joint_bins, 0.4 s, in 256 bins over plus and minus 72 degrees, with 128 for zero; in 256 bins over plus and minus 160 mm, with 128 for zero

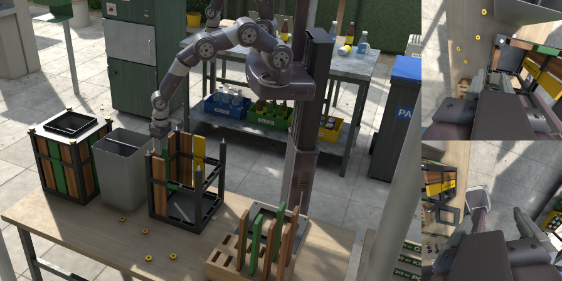R joints 22 7 20 130 0 23 -22, 301 -284 618, 0 0 -100, 0 -100 0, 94. L joints 9 54 41 52 1 31 -35, 517 261 404, 2 0 -100, -43 -90 0, 37. Torso joints 972. Base. Camera 347 1718 1323, -2 -86 -51, -100 1 2

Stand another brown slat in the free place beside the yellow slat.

128 128 128 128 128 128 128 255 141 112 139 143 129 118 140 101 128 128 128 128
